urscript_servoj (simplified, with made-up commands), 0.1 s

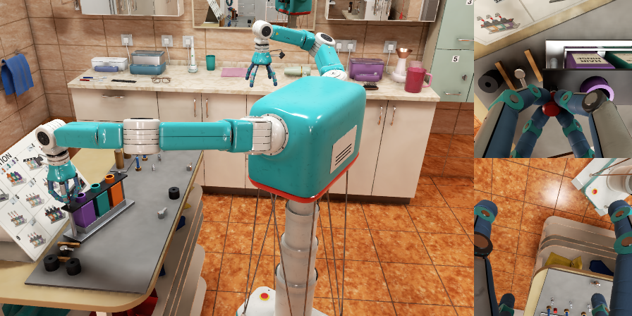R joints 86 77 -54 112 -69 105 149, 390 -299 320, 0 0 -100, 0 100 0, 126, tips 0 -73 123, 72 0 123, 0 72 123, -72 0 123. L joints 80 78 -93 53 -70 81 -48, 490 621 163, -1 1 -100, 80 -60 -1, 11, tips 0 11 123, 13 0 123, 0 -13 123, -12 0 123. Torso joints 494. Base. Camera -556 1188 868, 52 -72 -47, -81 -59 0
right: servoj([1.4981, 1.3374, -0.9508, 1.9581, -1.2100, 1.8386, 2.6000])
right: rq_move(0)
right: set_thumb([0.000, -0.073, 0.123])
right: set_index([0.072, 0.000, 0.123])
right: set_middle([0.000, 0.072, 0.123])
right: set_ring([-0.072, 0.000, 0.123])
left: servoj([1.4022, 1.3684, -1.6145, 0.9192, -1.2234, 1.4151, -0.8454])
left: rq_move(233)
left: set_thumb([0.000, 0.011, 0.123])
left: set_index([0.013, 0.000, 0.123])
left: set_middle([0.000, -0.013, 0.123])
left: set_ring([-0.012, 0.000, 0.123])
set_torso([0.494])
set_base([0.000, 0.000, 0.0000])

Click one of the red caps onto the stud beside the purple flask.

left: servoj([1.4011, 1.3627, -1.6137, 0.9097, -1.2201, 1.4206, -0.8493])
left: rq_move(255)
left: set_thumb([0.000, -0.004, 0.114])
left: set_index([-0.008, 0.000, 0.110])
left: set_middle([0.000, 0.008, 0.109])
left: set_ring([0.010, 0.000, 0.109])
set_base([0.000, 0.000, 0.0001])
